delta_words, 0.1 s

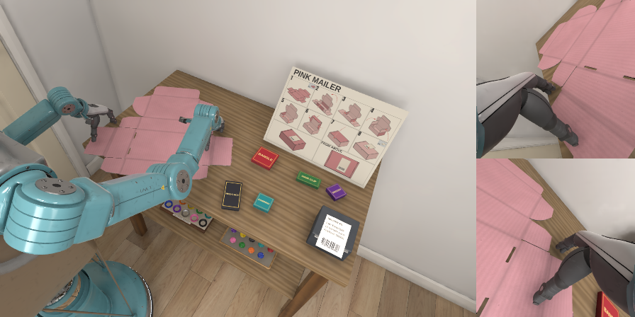R -32 817 784, -2 100 -5, 35 5 94, 96, tips 15 -12 123, 21 106 124, 4 106 125. L -451 817 798, -2 100 -5, -35 -5 -93, 96, tips 15 12 123, 21 -106 124, 4 -106 125. Base. Camera 841, 6 76 64, 100 -8 0

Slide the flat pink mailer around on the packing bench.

R down 12 away 1 tipaway 0t500500500i500500500 L down 12 tipaway 0 B500500500
